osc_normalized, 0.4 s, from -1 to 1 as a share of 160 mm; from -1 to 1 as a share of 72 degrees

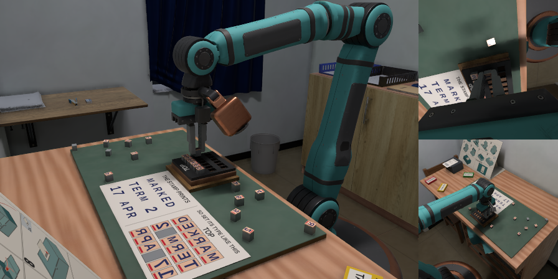R 444 -170 65, 0 0 -100, -91 42 0, 15. Camera 1077 360 404, -74 -57 -36, -61 79 0

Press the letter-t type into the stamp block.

[0.001, 0.000, -0.110, 0.000, 0.000, 0.000, 0.99]
